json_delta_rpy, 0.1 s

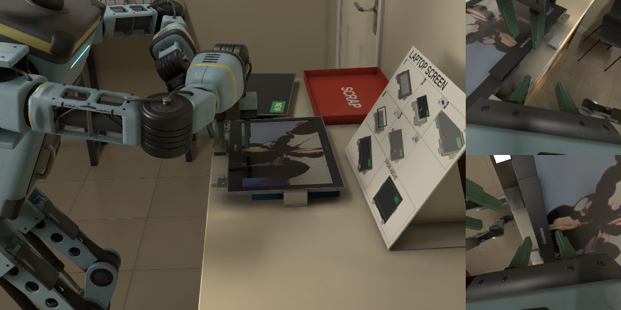R 506 -18 63, 0 0 -100, 100 -1 0, 48. L 417 51 52, 33 -63 -70, -92 -38 -9, 50. Base. Camera 539 -1260 657, -3 89 -45, 100 1 -5

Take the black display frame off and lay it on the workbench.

{"right": {"position": {"x": -0.4, "y": 0.1, "z": -3.5}}}
